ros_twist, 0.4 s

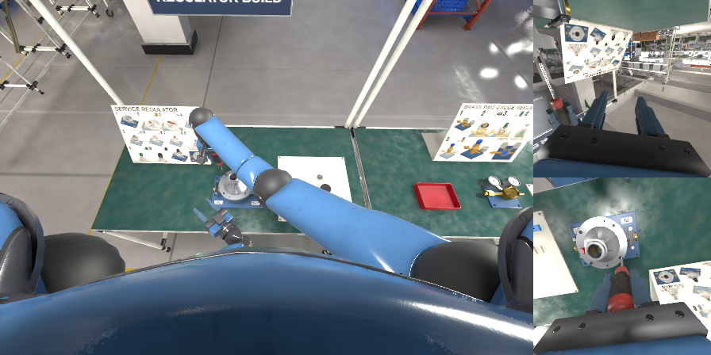R 527 206 243, 1 0 -100, 0 100 0, 30. L 346 257 176, 65 76 3, -75 63 22, 49. Base. Camera 93 1 942, 45 1 -89, 2 -100 0

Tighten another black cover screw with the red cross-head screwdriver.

right_twist: {linear: {x: -0.064, y: 0.029, z: -0.001}, angular: {x: 0.00, y: 0.00, z: 2.15}}
right_gripper: {position: 0.001}
left_twist: {linear: {x: 0.000, y: 0.000, z: 0.000}, angular: {x: 0.00, y: 0.00, z: 0.00}}
left_gripper: {position: 0.049}
cmd_vel: {linear: {x: 0.000, y: 0.000}, angular: {z: 0.000}}
